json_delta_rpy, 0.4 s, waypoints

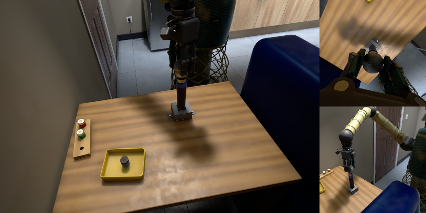R 768 -349 231, 0 0 -100, -93 -37 1, 49. Camera 1285 -481 546, -73 7 -68, 16 99 -7

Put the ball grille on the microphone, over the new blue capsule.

{"arm": {"position": {"x": -0.4, "y": 0.3, "z": -15.7}, "rotation": {"roll": 0.1, "pitch": 0.0, "yaw": 16.1}, "grip": 0.36}}
